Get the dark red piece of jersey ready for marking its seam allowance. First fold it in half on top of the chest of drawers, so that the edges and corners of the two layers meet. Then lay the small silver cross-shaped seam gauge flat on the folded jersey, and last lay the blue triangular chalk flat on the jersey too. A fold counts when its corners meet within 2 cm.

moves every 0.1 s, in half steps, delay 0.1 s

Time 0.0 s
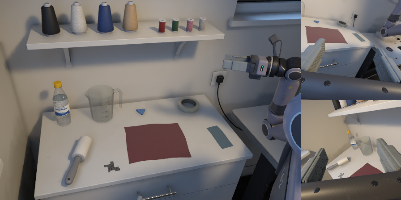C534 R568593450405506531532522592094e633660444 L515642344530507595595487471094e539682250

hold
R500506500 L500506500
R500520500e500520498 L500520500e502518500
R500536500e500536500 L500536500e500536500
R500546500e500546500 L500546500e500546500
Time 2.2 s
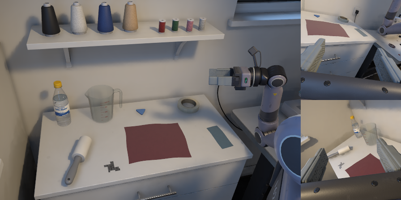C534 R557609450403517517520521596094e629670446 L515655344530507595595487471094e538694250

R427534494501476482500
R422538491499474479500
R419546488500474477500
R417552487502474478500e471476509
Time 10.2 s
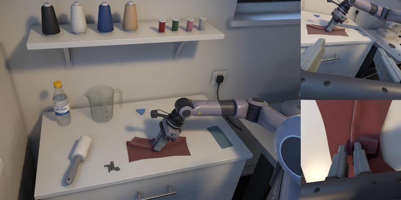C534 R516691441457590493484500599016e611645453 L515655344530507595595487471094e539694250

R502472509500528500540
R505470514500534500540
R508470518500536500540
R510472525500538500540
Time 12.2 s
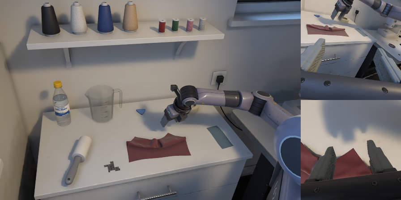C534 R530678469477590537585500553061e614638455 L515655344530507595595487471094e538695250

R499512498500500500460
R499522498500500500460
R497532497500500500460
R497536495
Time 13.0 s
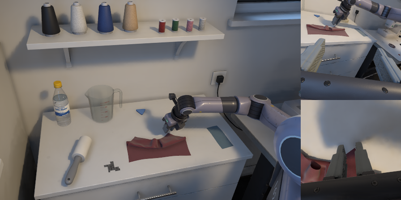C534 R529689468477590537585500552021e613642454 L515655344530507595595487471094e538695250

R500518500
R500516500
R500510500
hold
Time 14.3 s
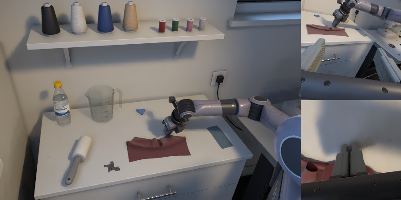C534 R529692468476589538585500552006e614644454 L516655344530507595595487471094e538695250

hold
hold
R502500499
R504488493499500498500
R505472489
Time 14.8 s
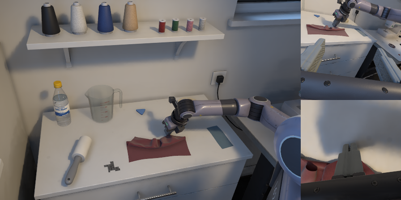C534 R529692468477590538585500552002e614644454 L515655344530507595595487471094e538695250

R505458481
R509454473
R517462465498500500500
R523474458497500497500
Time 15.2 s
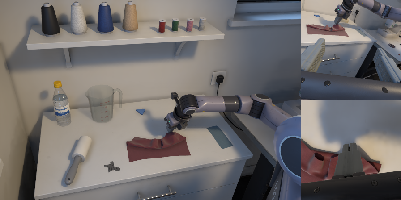C534 R531683463477590537585500552002e614641454 L515655344530507595595487471094e538695250

R528492455497500497500
R530504454497500497500
R532518456
R528524462496502499500
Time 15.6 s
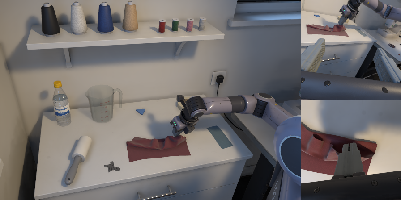C534 R537682453478591535585500552002e617641455 L515655344530507595595487471094e538695250

R526528470
R521530474499500498500
R518530480499500498500
R514526485
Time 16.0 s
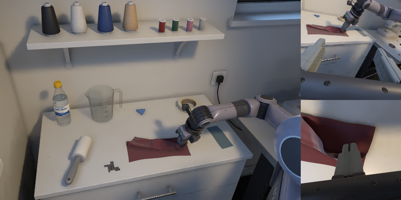C534 R542688447480592534585500552002e620643455 L515655344530507595595487471094e538695250

R508514492498500500500
hold
hold
R500500500
hold
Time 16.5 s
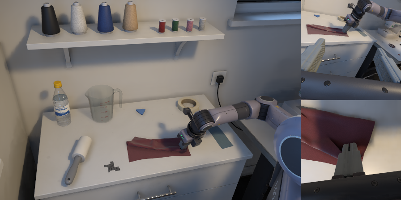C534 R544691445480592533586500552002e621644455 L515655344530507595595487471094e538695250

R500500500500500500516
hold
hold
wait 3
R500500500500500500540
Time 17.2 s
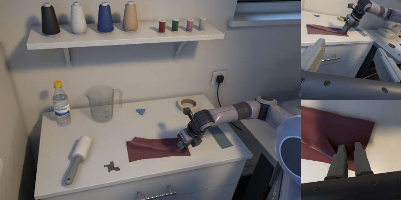C534 R544691445480592533586500552018e621644455 L515655344530507595595487471094e538695250

R498484501502500500540
R491462502502500500512e491480502
R466444510503502503500
R439438520503504503500
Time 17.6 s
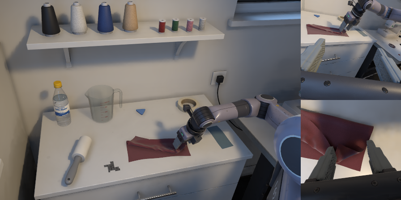C534 R542685446479592534586500552060e620642456 L515655344530507595595487471094e538694250

R415454526503504503500
R401476531506502501500
R397494534506502501500
R395502533505504503500
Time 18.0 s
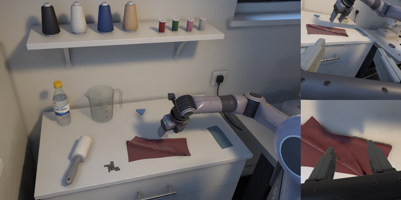C534 R523677452479590537587499550060e606639452 L516655344530507595595487471094e539694250

R395504533505504503500
R397504534505502503500
R412504529505502503500
R434504523
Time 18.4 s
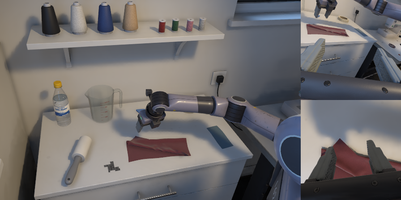C534 R501678458479589540588499547060e587638442 L515655344530507595595487471094e539694250

R462500513503500503500
hold
hold
hold
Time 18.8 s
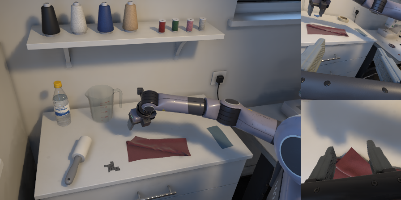C534 R495678461478588542588500547060e578636435 L515655344530507595595487471094e539694250

hold
hold
R498512500500500500460
R497524497500500500460
R497534497502500500460
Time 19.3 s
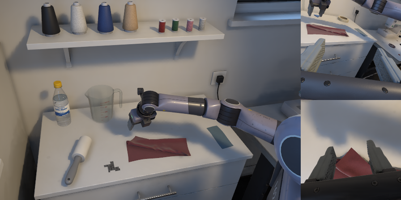C534 R494679461478588542588500547060e579637435 L515655344530507595595487471094e539694250

R496536499
R496536499500502502481
R499532498
R498526500
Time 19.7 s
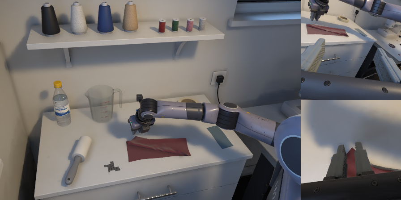C534 R494686460478588543589500546020e578640434 L515655344530507595595487471094e539694250

R498520500
R500518500
R500516500
R500510500
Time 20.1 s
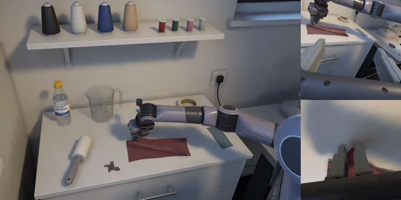C534 R493691460478588543589500546017e578642433 L515655344530507595595487471094e539694250

hold
hold
R500504500500500498492
R500504500500500498492
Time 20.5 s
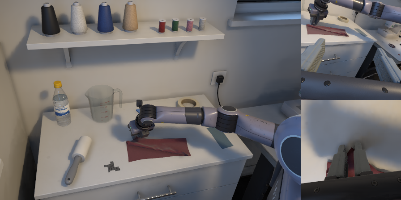C534 R493692460477588543589500546017e578643433 L516655344530507595595487471094e539694250

R500504500500500500492
hold
hold
R502504499500500500495
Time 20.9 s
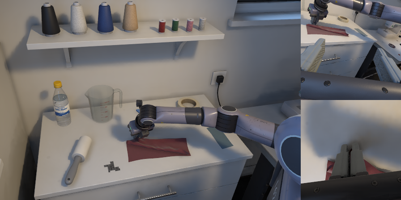C534 R493692460477587543589500546008e578643433 L516655344530507595595487471094e539694250

hold
hold
R500504500499500498500
hold
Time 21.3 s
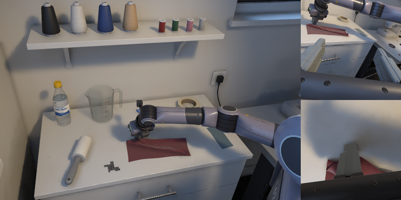C534 R493692460477587543589500546000e578643434 L515655344530507595595487471094e539694250

hold
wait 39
R500502500
R501486494
R502468484
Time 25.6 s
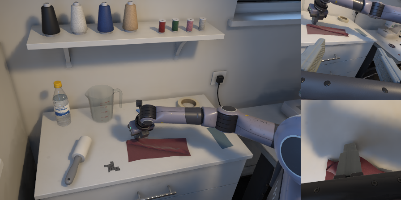C534 R493692460478588543589500546000e578643433 L515655344530507595595487471094e539694250

R500452475
R500452467
R499466454498500500500
R495482445498498500500
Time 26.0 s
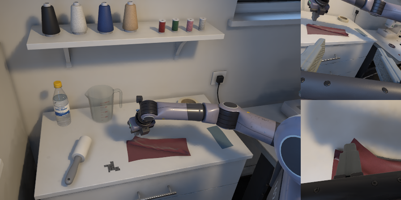C534 R494683454478588543589500546000e578639434 L515655344530507595595487471094e539694250

R492502440
R491518444
R491530452499500498500
R491532461
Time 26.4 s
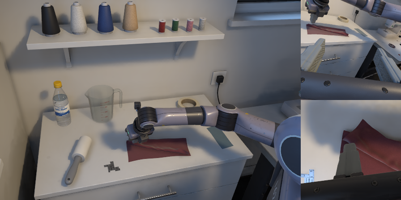C534 R492684442478588542588500547000e576640432 L515655344530507595595487471094e538694250

R493532469
R495532478
R499520489
R499506496
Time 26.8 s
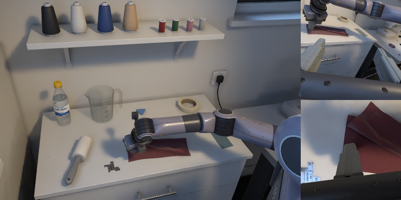C534 R491691436479588542588500547000e574643428 L515655344530507595595487471094e539694250

hold
hold
R501480502500500500540
R501458511500500500540
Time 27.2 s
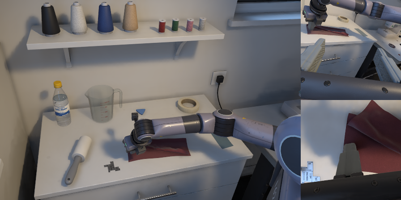C534 R491691435479588541588499547000e574643428 L515655344530507595595487471094e539694250

R505442536500500502540
R510444565500500500540
R513460588500500500540
R514482592502500500535
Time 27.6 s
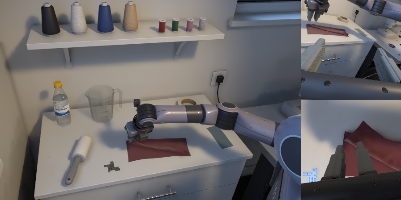C534 R492679445478588542588500547039e575638431 L515655344530507595595487471094e539694250

R513496580
R508502558
R504502532
R501502511
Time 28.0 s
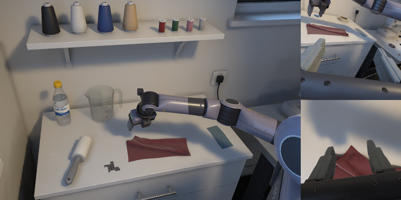C534 R495678460478588542588500547060e579636435 L515655344530507595595487471094e539694250

hold
hold
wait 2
R499500498
hold
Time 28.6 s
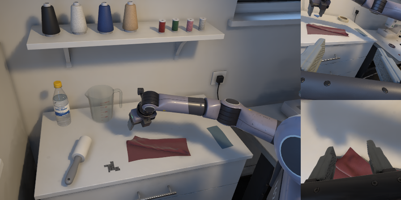C534 R495678461478588542588500547060e579636435 L515655344530507595595487471094e539694250

hold
R500500500
hold
R500502500500500500460
R498512500500500500460
R496522499500500500460
R496532499
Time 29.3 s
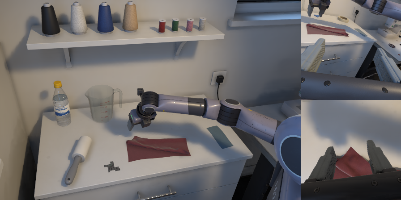C534 R494679461478588542588500547060e579637435 L515655344530507595595487471094e539694250

R496536499500502500500
R496536499502502500475
R497532497
R497526497
